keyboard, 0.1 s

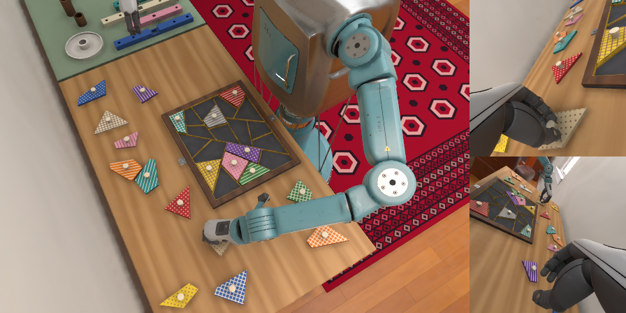R -323 804 920, 0 100 0, 7 0 -100, 25, tips 15 27 124, 21 67 125, 4 66 125. L -51 962 274, 0 100 0, 99 0 -10, 8, tips 15 -35 125, 22 -60 126, 4 -56 126. Base. Camera 986, -1 88 48, 100 1 0

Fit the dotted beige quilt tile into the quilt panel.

L> x8 thumb 0 -3 -1 index 0 2 0 middle 0 -2 0
